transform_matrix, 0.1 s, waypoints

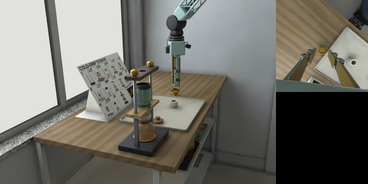R 944 -365 96, 0 0 -100, -47 88 0, 60. Camera 482 1164 546, 40 -86 -31, -91 -41 -3
matrix: -0.885 -0.466 -0.003 0.944 -0.466 0.885 -0.002 -0.365 0.004 0.000 -1.000 0.096; gripper: 0.060

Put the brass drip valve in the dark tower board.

matrix: -0.885 -0.466 -0.002 0.944 -0.466 0.885 -0.003 -0.365 0.003 -0.001 -1.000 0.076
